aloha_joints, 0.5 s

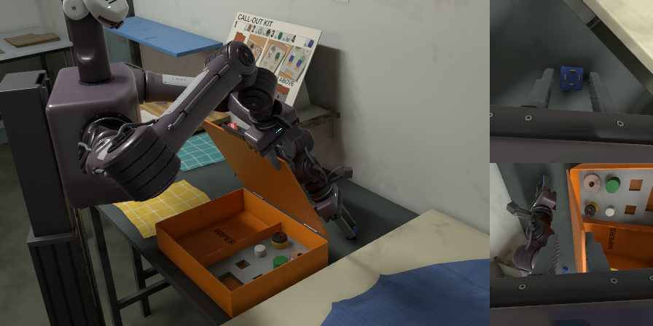R joints 150 68 -118 124 -74 29 35, 434 -212 1117, 30 33 -90, -83 -38 -41, 32. L joints 80 3 -103 62 -44 -23 -59, 650 -83 811, 53 -21 -82, -38 -93 0, 43. Torso joints 684. Base. Camera 175 -1244 1646, 15 88 -45, 98 -20 -6
[1.403, 0.061, -1.795, 1.086, -0.770, -0.395, -1.035, 0.39, 2.620, 1.194, -2.061, 2.172, -1.290, 0.506, 0.618, 0.29, 0.684, 0.000, 0.000, 0.000]

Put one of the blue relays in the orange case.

[1.403, 0.063, -1.795, 1.091, -0.765, -0.398, -1.035, 0.34, 2.619, 1.193, -2.061, 2.172, -1.289, 0.506, 0.619, 0.29, 0.684, 0.000, 0.000, 0.000]
